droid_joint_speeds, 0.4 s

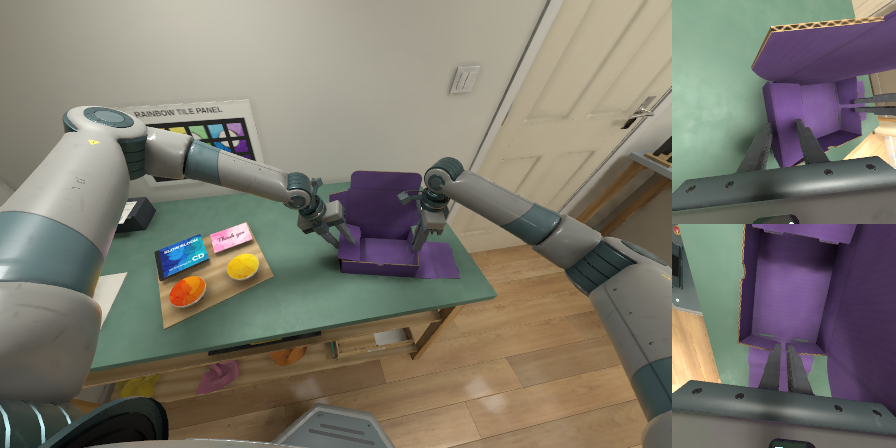R joints 67 30 -71 91 70 -96 -39, 644 -168 70, 0 0 -100, 100 8 0, 11. L joints 95 32 -121 105 83 -33 80, 620 60 70, 18 -44 -88, 6 -89 46, 43. Torso joints 731. Base. Head 9 46. Camera 134 13 657, 69 10 -72, 15 -99 0

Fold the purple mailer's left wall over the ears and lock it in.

[0.01, 0.00, 0.00, 0.00, 0.01, -0.01, 0.00, 0.89, 0.05, -0.35, -0.10, 0.12, -0.62, -0.58, 0.76, 0.69, -0.005, 0.000, 0.000, 0.000, 0.00, 0.00]
